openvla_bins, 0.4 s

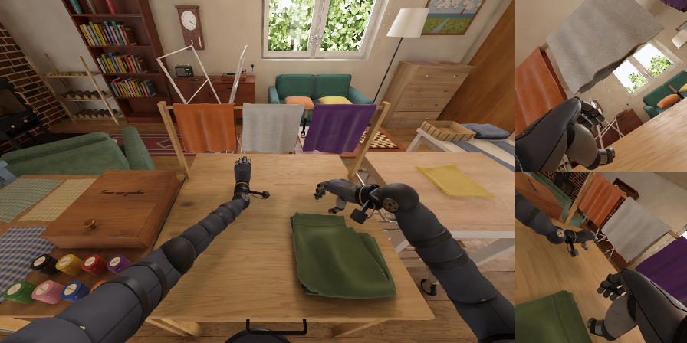R 233 109 594, -13 59 79, -52 -72 46, 45, tips 15 17 124, 21 77 125, 4 77 125, -12 77 122, -28 80 109. L -49 -16 863, 1 -16 99, 0 99 16, 49, tips 15 -15 124, 21 -79 126, 4 -79 125, -12 -80 122, -28 -82 110. Base. Head 0 41. Camera 1437, 0 -75 -66

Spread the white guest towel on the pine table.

127 120 131 140 137 126 91 129 137 126 128 123 128 128 125 127 128 126 128 128 126 128 127 130 123 128 120 135 104 129 119 126 128 133 127 128 130 127 128 132 128 128 132 128 128 128 128 128 128
